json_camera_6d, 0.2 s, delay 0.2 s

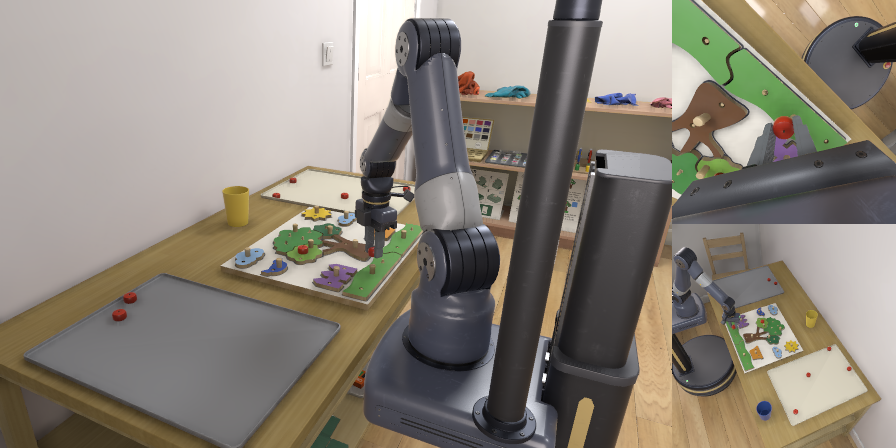R 94 65 1247, -1 92 38, 53 33 -78, 27. Base. Camera 1449, 1 -92 -39
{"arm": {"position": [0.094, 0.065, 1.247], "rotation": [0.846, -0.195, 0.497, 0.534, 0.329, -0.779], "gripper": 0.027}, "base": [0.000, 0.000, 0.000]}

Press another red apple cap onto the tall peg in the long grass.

{"arm": {"position": [0.122, 0.070, 1.293], "rotation": [0.846, -0.201, 0.494, 0.534, 0.337, -0.776], "gripper": 0.000}, "base": [0.000, 0.000, 0.000]}
